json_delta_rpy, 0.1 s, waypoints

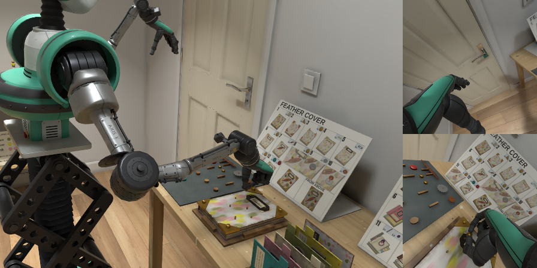R 485 -398 63, -1 1 -100, 99 16 -1, 2, tips 18 34 106, 20 57 108, 6 45 63, -10 43 56, -22 42 51. L 537 259 383, 0 0 -100, -100 0 0, 96, tips 15 12 123, 21 -106 124, 4 -106 125, -13 -107 122, -28 -104 102. Base. Camera -260 -1100 651, 56 74 -38, 81 -58 7

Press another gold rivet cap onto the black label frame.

{"right": {"position": {"x": -0.4, "y": -2.8, "z": -7.4}, "rotation": {"roll": -0.5, "pitch": 0.1, "yaw": -0.5}, "grip": 0.00, "thumb": {"thumb_x": 0.9, "thumb_y": 7.2, "thumb_z": -3.8}, "index": {"index_x": 0.8, "index_y": -7.7, "index_z": -4.2}, "middle": {"middle_x": 0.0, "middle_y": 0.0, "middle_z": -0.1}, "ring": {"ring_x": 0.6, "ring_y": -0.4, "ring_z": -0.3}, "little": {"little_x": 0.5, "little_y": -0.4, "little_z": 0.3}}, "left": {"position": {"x": -0.1, "y": 0.1, "z": -0.5}, "rotation": {"roll": 0.0, "pitch": -0.1, "yaw": 0.1}}, "base": {"forward": 0.0, "left": -0.4, "turn_left": 0.0}}
